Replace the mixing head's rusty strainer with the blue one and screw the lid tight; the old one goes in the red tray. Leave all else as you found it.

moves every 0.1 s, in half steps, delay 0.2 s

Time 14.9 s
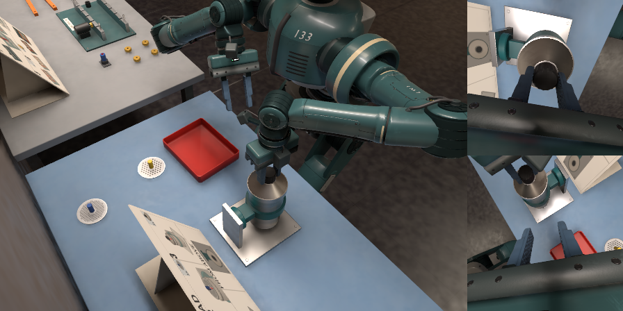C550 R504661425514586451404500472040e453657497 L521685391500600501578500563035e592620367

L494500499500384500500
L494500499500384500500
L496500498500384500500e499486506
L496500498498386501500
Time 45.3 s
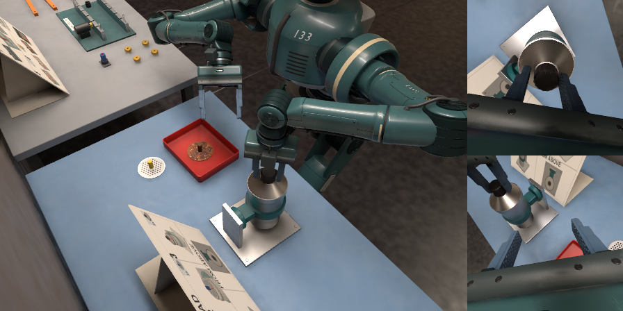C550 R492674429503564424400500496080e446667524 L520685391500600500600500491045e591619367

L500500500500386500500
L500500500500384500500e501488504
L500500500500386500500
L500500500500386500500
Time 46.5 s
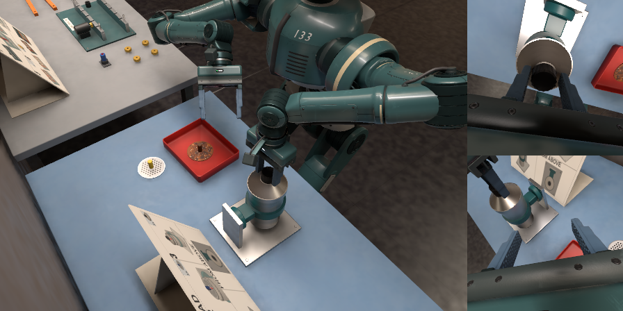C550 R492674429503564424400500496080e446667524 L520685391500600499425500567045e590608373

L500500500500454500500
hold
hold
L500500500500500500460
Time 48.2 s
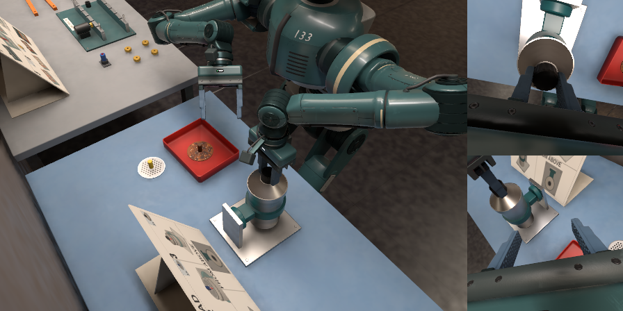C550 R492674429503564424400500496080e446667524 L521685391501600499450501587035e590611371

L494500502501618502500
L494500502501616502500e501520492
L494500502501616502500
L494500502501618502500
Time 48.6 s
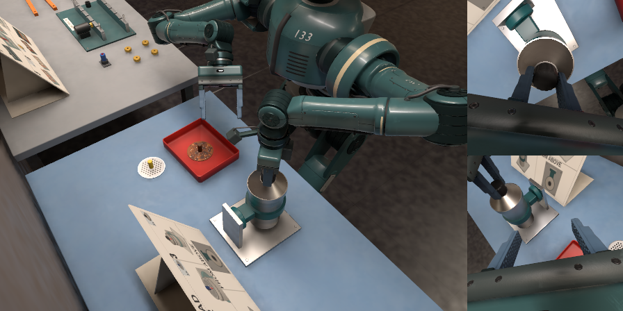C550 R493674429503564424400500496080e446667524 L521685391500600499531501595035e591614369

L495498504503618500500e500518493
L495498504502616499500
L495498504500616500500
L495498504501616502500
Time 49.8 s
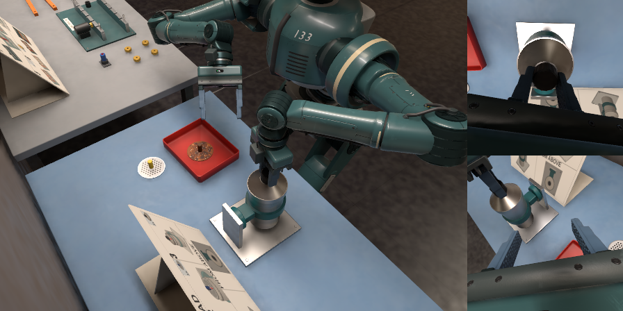C550 R492674429503564424400500496080e446667524 L520686391500600500532500405035e591623366

hold
L498498501500502500500
hold
L500498500500500500510
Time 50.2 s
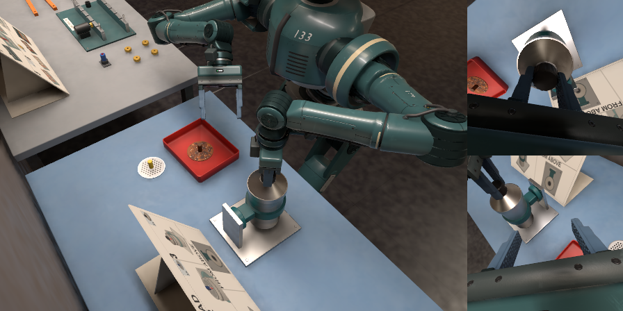C550 R492674429503564424400500496080e446667524 L520686391500600500491500400035e591623366

hold
hold
hold
L500500500500476500500
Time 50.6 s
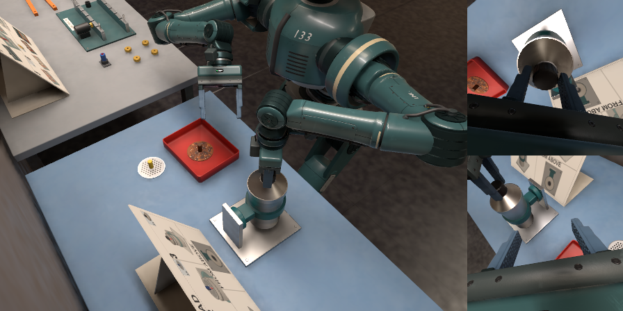C550 R492674429503564424400500496080e446667524 L520685391500600500491500400045e591623366

L500500500500434500500e496500501
L500500500500404500500
L500502500500392500500
L500500500500390500500
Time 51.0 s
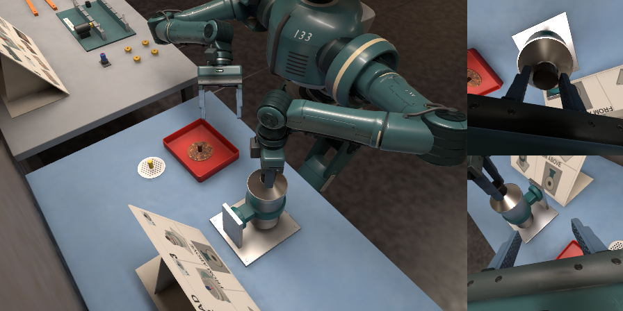C550 R492674429503564424400500496080e446667524 L520685391500600500512500401045e591623366

L498500501500390500500e501494502
L498500501501392502500
L500500500501392502500
L500500500500392500500
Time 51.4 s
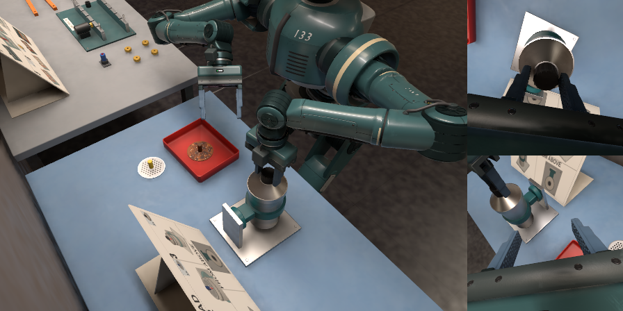C550 R492674429503564424400500496080e446667524 L520685391500600500579500438045e591621366

L500500500500390500500e500490503
L500500500500390500500
L500500500500392500500
L500500500500392500500e499488506
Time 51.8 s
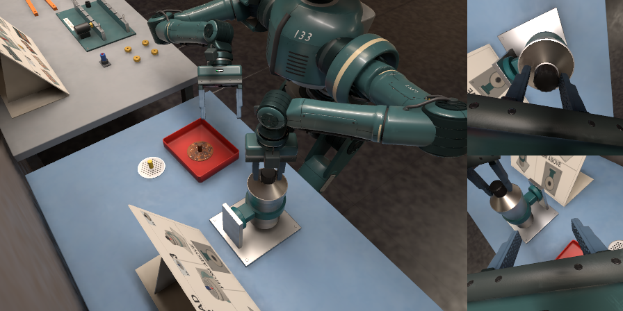C550 R492674429503564424400500496080e446667524 L520686391500600500599500513045e591619367

L500500500500392500500
L500500500500416500500
L500500500500456500500
hold
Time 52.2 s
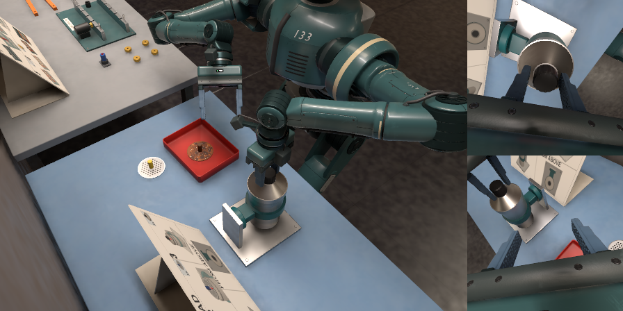C550 R492674429503564424400500496080e446667524 L520686391500600500561500579045e591616368

hold
L500500500500500500460
L500500500500500500460
L500500500500500500460
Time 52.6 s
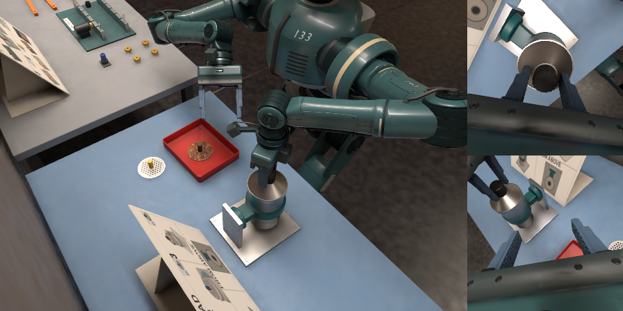C550 R492674429503564424400500496080e446667524 L520686391500600500544500590045e591615369

hold
hold
hold
L500500500498524501500
L500500500498566501500e502514493
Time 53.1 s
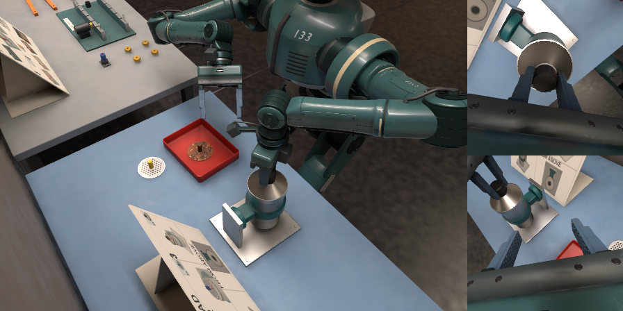C550 R492674429503564424400500496080e446667524 L520686391500600500544500590035e591615369

L500500500500598500500
L499500498500608500500
L499500498500610500500
L499500498500608500500e502518493
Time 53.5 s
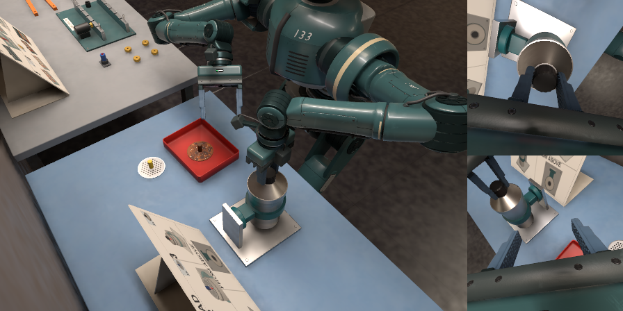C550 R492674429503564424400500496080e446667524 L520686392500600500576500565035e591617368

L498500497500608500500
L498500497500610500500
L498500497500610500500
L495500496500608500500e501512494
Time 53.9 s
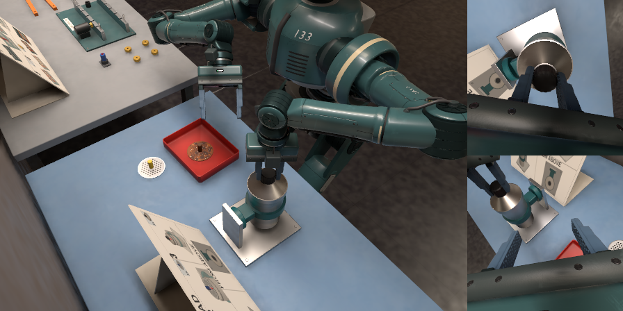C550 R492674429503564424400500496080e446667524 L521686392500600500600500492035e591620367

L495500496500608500500
L495500496500608500500
L494500499500610500500
L498500501500610500500e499512496
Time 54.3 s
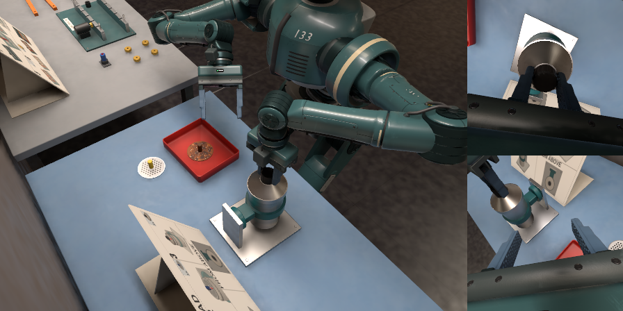C550 R493674429503564424400500496080e446667524 L521686392501600501565500424035e591622366

L498500501500588500500
L498500501500548500500
hold
hold
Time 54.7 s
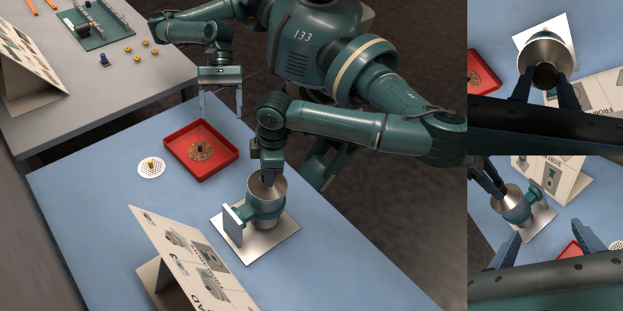C550 R492674429503564424400500496080e446667524 L520686391501600500498500400036e591624365

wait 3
L503500500
hold
hold
L501500502500502500513
hold
hold
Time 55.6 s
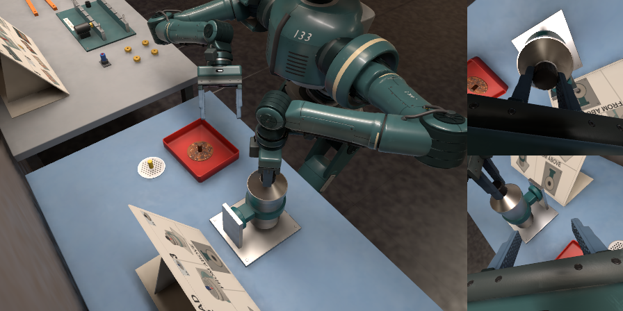C550 R492674429503564424400500496080e446667524 L520686391501600500492500400035e591624365

hold
L500488500500498500540
L502468499500498503540
L501444494496494505540
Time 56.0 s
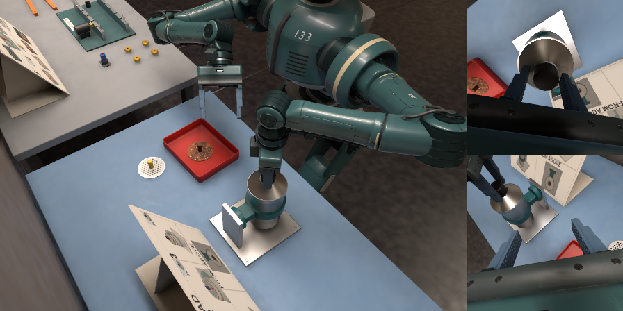C550 R492674429503564424400500496080e446667524 L520686392501600500491500400048e591624365

L504422489493484510540
L515420471492478516536
L535438443490474520500
L551462421489474518500
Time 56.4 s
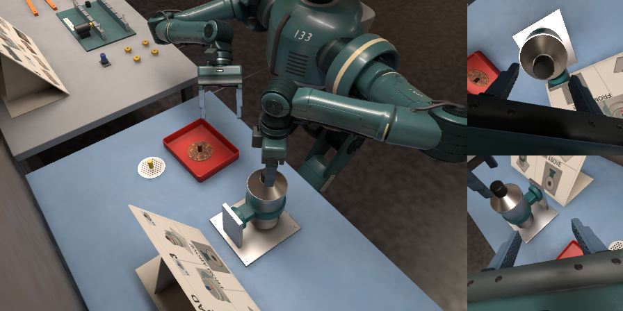C550 R492674429503564424400500496080e446667524 L521675391496600498497498400083e594621367

L557474416491474517500
L550482427492478513500
L538490444493484510500
L522496466
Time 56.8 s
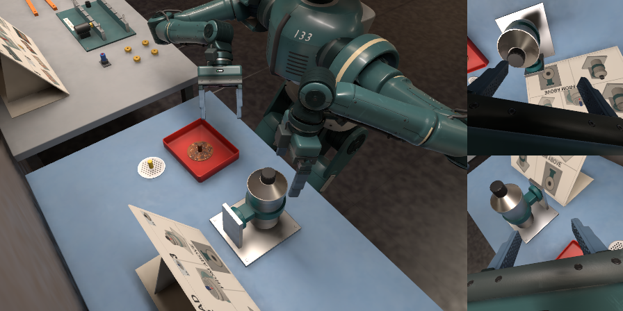C550 R492674429503564424400500496080e446667524 L530665376484598489516492402110e610632369

L509498486
L502500496499498498500
hold
hold
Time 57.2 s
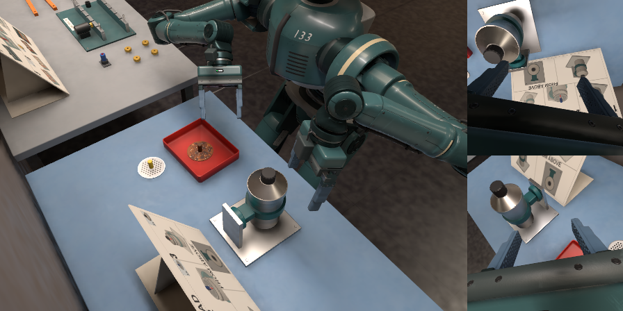C550 R492674429503564424400500496080e446667524 L535663368480597485523490403110e616639370

hold
hold
hold
hold
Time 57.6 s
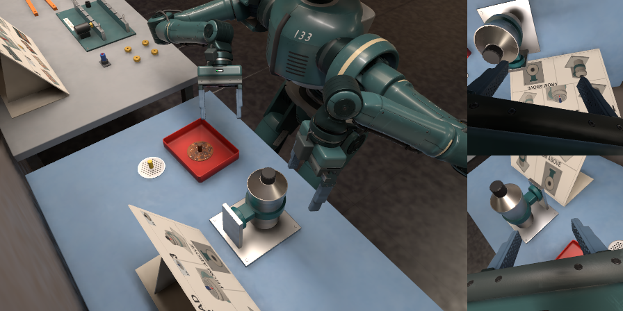C550 R492674429503564424400500496080e446667524 L535663368480597485524490403110e616639370

hold
hold
hold
hold
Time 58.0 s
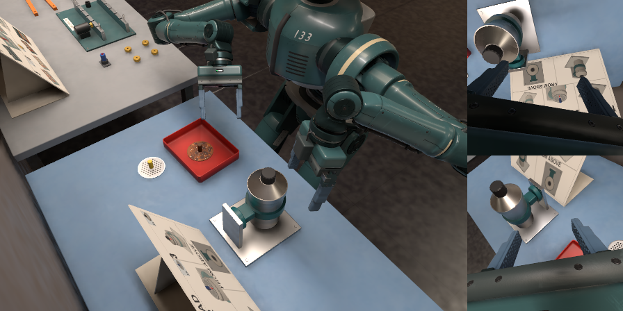C550 R492674429503564424400500496080e446667524 L535663368480597485524490403110e616639370

hold
hold
hold
hold
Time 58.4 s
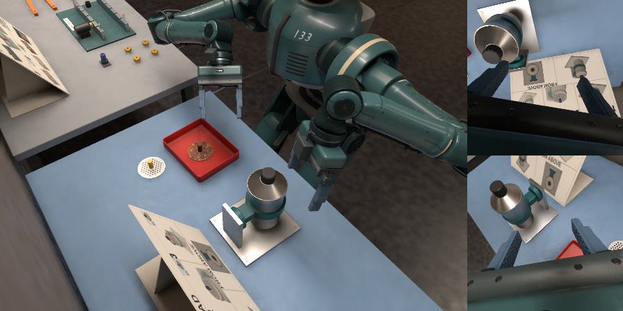C550 R492674429503564424400500496080e446667524 L535663368480597485524490403110e616639370

done
